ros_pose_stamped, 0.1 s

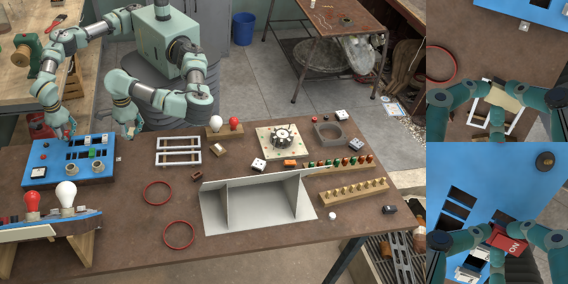R 570 59 911, -2 0 -100, -50 -87 1, 20, tips 0 -15 146, 18 11 146, -16 9 146. L 388 292 999, 0 0 -100, 26 -97 0, 22, tips 0 19 146, 15 -9 146, -18 -10 146. Base. Camera 702 1177 1903, -43 -53 -73, -78 62 1
right_pose: {position: {x: 0.5702, y: 0.0591, z: 0.9110}, orientation: {x: 0.966, y: -0.257, z: -0.007, w: 0.003}}
right_gripper: {position: 0.0204}
right_thumb: {thumb_x: 0.0000, thumb_y: -0.0155, thumb_z: 0.1459}
right_index: {index_x: 0.0176, index_y: 0.0108, index_z: 0.1458}
right_middle: {middle_x: -0.0159, middle_y: 0.0095, middle_z: 0.1459}
left_pose: {position: {x: 0.3879, y: 0.2924, z: 0.9988}, orientation: {x: 0.991, y: 0.131, z: -0.001, w: 0.001}}
left_gripper: {position: 0.0220}
left_thumb: {thumb_x: 0.0000, thumb_y: 0.0190, thumb_z: 0.1462}
left_index: {index_x: 0.0151, index_y: -0.0090, index_z: 0.1460}
left_middle: {middle_x: -0.0178, middle_y: -0.0099, middle_z: 0.1461}
base: {forward: 0.0000, left: 0.0000, turn_left: 0.000}

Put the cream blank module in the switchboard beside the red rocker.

right_pose: {position: {x: 0.5705, y: 0.0588, z: 0.8925}, orientation: {x: 0.966, y: -0.258, z: -0.006, w: 0.002}}
right_gripper: {position: 0.0052}
right_thumb: {thumb_x: 0.0000, thumb_y: -0.0113, thumb_z: 0.1441}
right_index: {index_x: 0.0015, index_y: 0.0068, index_z: 0.1388}
right_middle: {middle_x: 0.0010, middle_y: 0.0055, middle_z: 0.1374}
left_pose: {position: {x: 0.3878, y: 0.2929, z: 0.9987}, orientation: {x: 0.991, y: 0.131, z: -0.001, w: 0.001}}
left_gripper: {position: 0.0065}
left_thumb: {thumb_x: -0.0010, thumb_y: 0.0104, thumb_z: 0.1425}
left_index: {index_x: 0.0111, index_y: -0.0065, index_z: 0.1440}
left_middle: {middle_x: -0.0088, middle_y: -0.0009, middle_z: 0.1411}
